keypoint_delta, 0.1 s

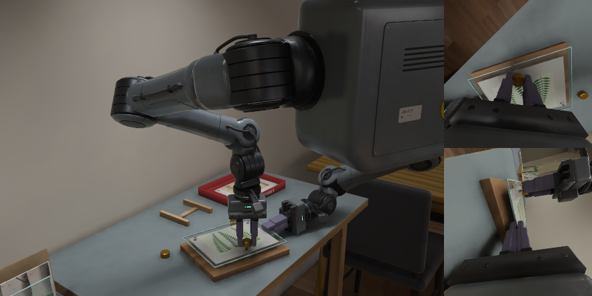R 121 641 1183, -84 13 -52, -11 -99 -7, 4. L 55 615 1072, 0 100 0, -100 0 -5, 25. Base. Camera 682, 0 32 95, 100 1 0

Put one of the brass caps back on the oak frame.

R500500500501506501499497500 L500502500510499501490499500
